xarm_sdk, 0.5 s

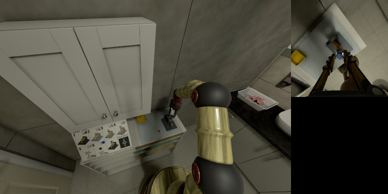R 603 -76 180, 0 1 -100, -38 -93 -1, 30. Camera 60 189 962, 71 -1 -70, -2 -100 0
arm.set_servo_cartesian([602.8, -76.0, 179.8, -179.6, 0.5, -22.3])
arm.set_gripper_position(192)

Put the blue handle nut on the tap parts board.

arm.set_servo_cartesian([601.8, -76.3, 178.9, -179.7, 0.5, -43.8])
